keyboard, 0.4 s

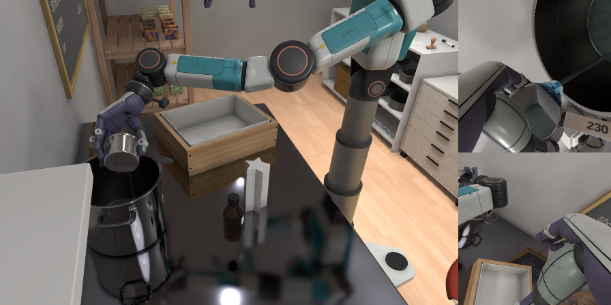R 2 209 964, 0 100 0, -100 0 -10, 93, tips 15 -10 122, 21 103 119, 4 105 123, -13 105 119, -28 101 98. L -233 455 642, 22 51 -84, 96 -25 10, 72, tips 15 -4 123, 23 -96 121, 4 -86 123, -12 -82 119, -27 -83 106. Camera 718, 0 57 82, 100 0 0

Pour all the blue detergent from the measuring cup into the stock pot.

L> a5 r5 w7 k12 e6 l1 x15
